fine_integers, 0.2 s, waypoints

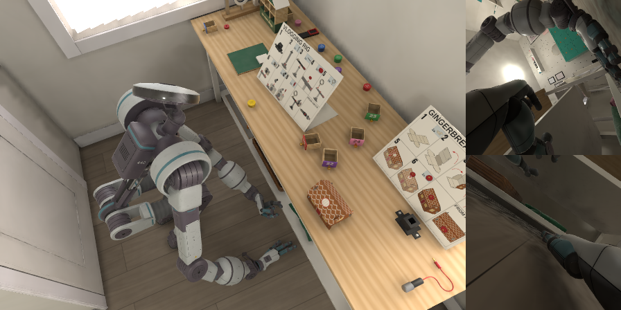R 434 -522 -34, 50 -6 -87, 86 -12 50, 35, tips 72 128 92, 38 178 120, 6 189 126. L 548 -366 227, 64 -72 27, 74 48 -48, 36, tips 23 -19 141, 23 -97 143, 9 -55 93. Base. Camera 91 -842 1915, 22 48 -85, 84 -54 -9
43407,-52209,-3443,20374,17829,4822,3525,7220,12771,9232,3778,17752,11955,617,18920,12604,54763,-36629,22693,2285,13757,-11511,3607,2290,-1916,14064,2301,-9671,14257,855,-5456,9299,0,0,0

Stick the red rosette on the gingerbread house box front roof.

43893,-52309,-4265,20374,17827,4819,3501,7221,12806,9175,3714,17716,11916,590,18858,12634,54760,-36628,22692,2283,13750,-11517,3639,2273,-1879,14057,2234,-9726,14251,856,-5458,9310,0,1,-1
